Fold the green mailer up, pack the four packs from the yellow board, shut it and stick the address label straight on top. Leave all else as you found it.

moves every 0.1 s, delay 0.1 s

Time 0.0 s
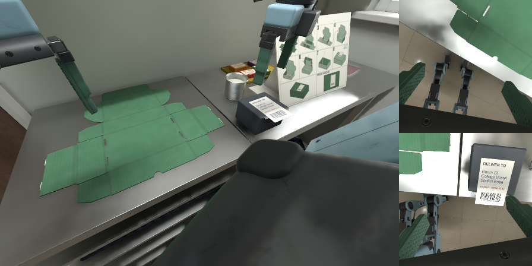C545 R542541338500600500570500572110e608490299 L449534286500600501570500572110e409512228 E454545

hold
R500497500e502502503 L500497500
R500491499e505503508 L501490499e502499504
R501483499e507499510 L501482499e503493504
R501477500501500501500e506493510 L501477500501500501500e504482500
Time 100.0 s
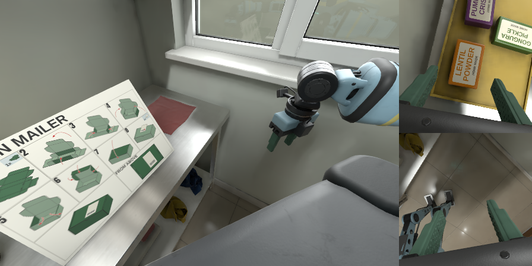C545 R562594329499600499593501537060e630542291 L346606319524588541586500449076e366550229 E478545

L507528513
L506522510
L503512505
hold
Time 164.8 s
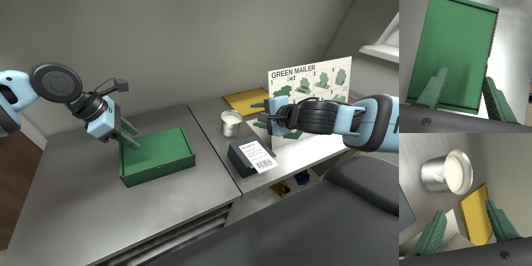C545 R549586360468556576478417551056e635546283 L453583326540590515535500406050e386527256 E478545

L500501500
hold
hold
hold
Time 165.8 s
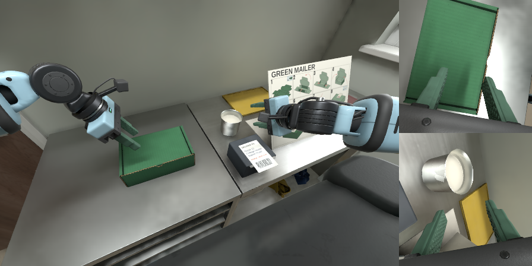C545 R549586359468556576478417552056e635546282 L453584326540591515535500406050e386527255 E478545

B451509499
B444511499
B440511500
B441511500
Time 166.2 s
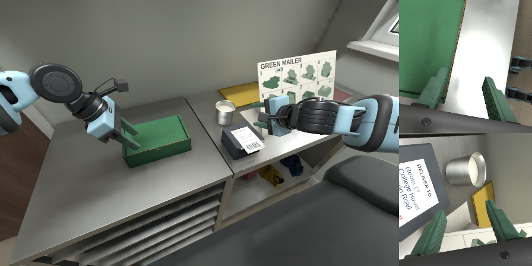C545 R548586360468556576478417551056e635546280 L453583326540591515535500406050e386527253 E478545

B445510500
B452509499
B462507500
B474505500
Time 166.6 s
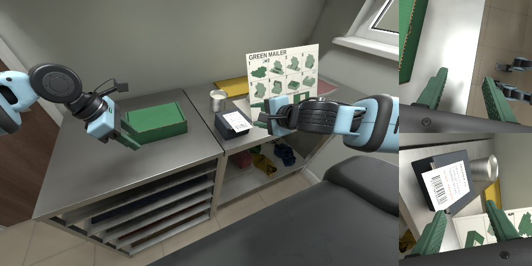C545 R548586360468555577478417551056e635546283 L453583327540591516535501406050e386527255 E478545

B487503500
hold
hold
hold
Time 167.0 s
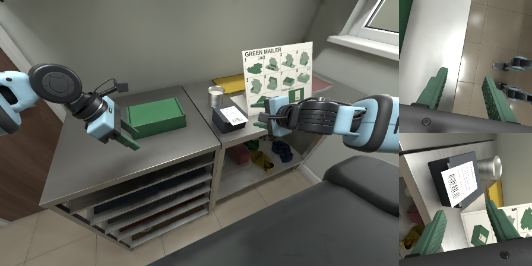C545 R548586360468555577478417551056e634546284 L453583327540591516535501406050e385527257 E478545

hold
hold
L500500499
hold
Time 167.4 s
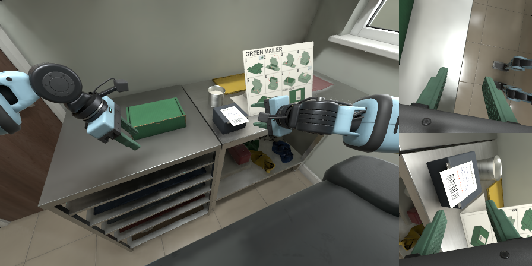C545 R548586360468556577478417551056e635546284 L453583326540591515535500406050e386527256 E478545

hold
hold
R492513506501500501500
R483526513503500501500
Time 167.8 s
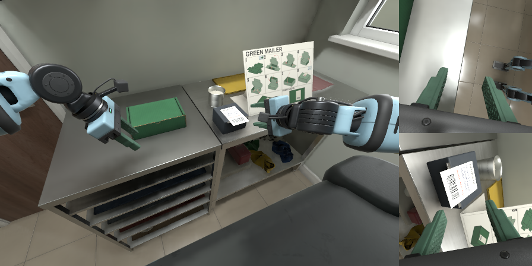C545 R548586360468556576478417551056e635546283 L453583326540591515535500406050e386527256 E478545

R481529518
R485523521502499501500
R489516519
R493512515500500500500
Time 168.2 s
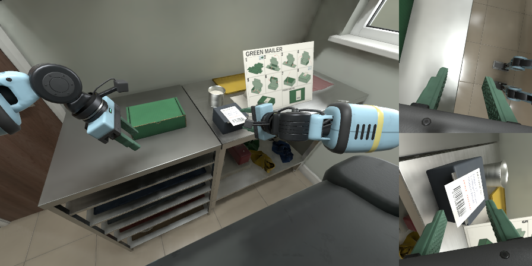C545 R541598368466552578479415548056e627548296 L453583326540591515535500406050e386527256 E478545

R496506508
R499502503
hold
R500499500500500500460
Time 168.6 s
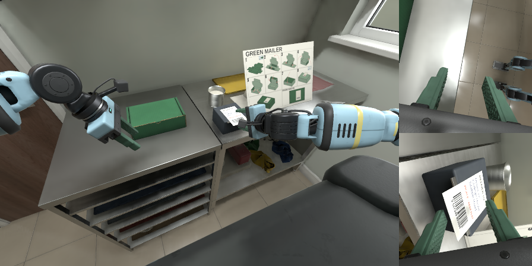C545 R540600371466553578479415548056e625549298 L453583326540591515535500406050e386527256 E478545

R500500499500500500460
R500500500500500500460
R500500500500500500465
hold
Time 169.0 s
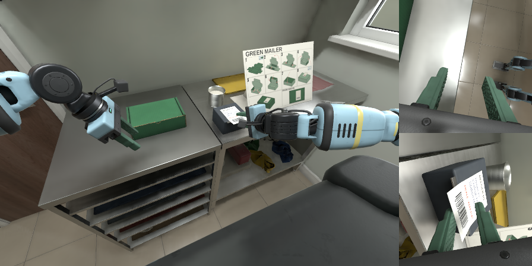C545 R539600371466553578479415548021e625549298 L453583326540591515535500406050e386527256 E478545

hold
R500498500
R501486498
R501472497
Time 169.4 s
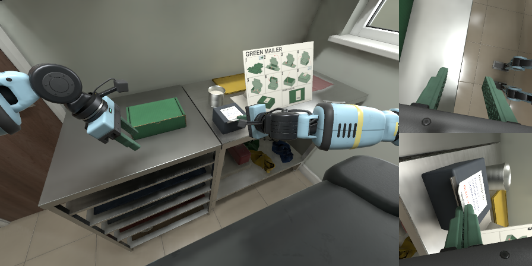C545 R539599371466553578479415548000e625549298 L453583326540591515535500406050e386527256 E478545

R501461494
R497456492
R483464489
R467477486e482490522
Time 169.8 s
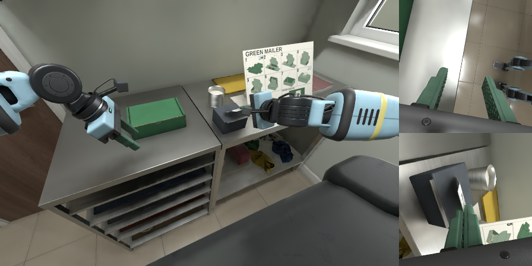C545 R539584369466553578479415548000e627546295 L453583326540591515535500406050e385527256 E478545

R457488484
R453495484
R453499483
R453499483
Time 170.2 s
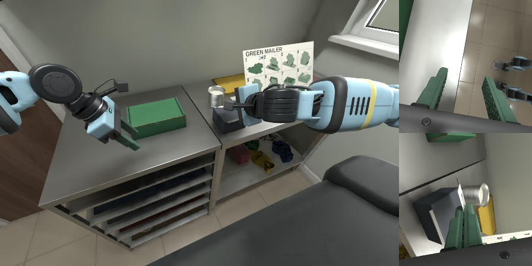C545 R523578362467553578479415548000e617542307 L453583326540591515535500406050e386527256 E478545

R453499483e453495531
R456499485e454494526
R473498490
R491499496
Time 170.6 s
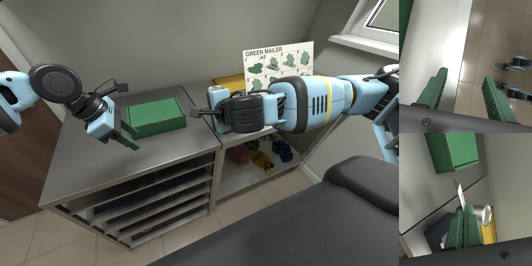C545 R503577355467553578479415548000e597541320 L453583326540591515535500406050e386527256 E478545

hold
R501500501500500501500
hold
B501500500
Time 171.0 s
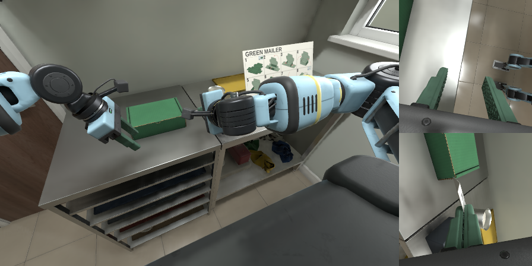C545 R500577354466552578479415548000e594541321 L453583326540591515535500406050e385527256 E478545

B507499500
B519497500
B533494501
B545492501
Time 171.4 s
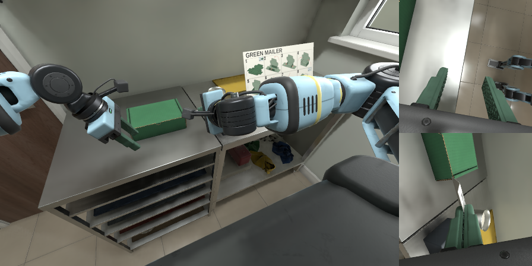C545 R500577355466552579480414548000e594541325 L453583327539590516535501406050e385527260 E478545

B554491501
B559490501
R500500500 B560490501
B558490501
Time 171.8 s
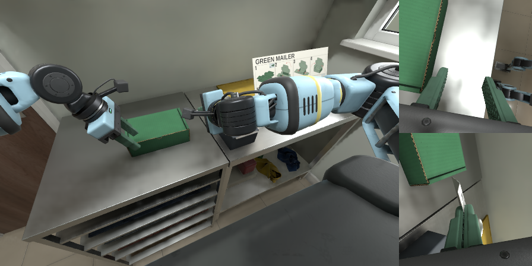C545 R500577354466552578480415548000e594541325 L453583326540591515535500406050e385527259 E478545

B552491501
B544492500
B534494500
B521497500
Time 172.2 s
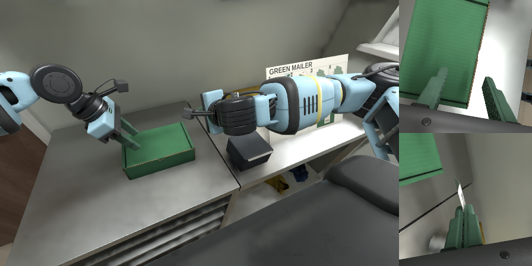C545 R501577354466553578480415548000e595541322 L453584326540591515535500406050e385527257 E478545

hold
hold
hold
hold
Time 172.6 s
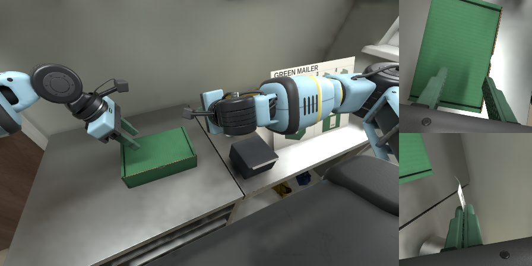C545 R501577354466552578480415548000e595541321 L453584326540591515535500406050e386527256 E478545

hold
hold
hold
hold
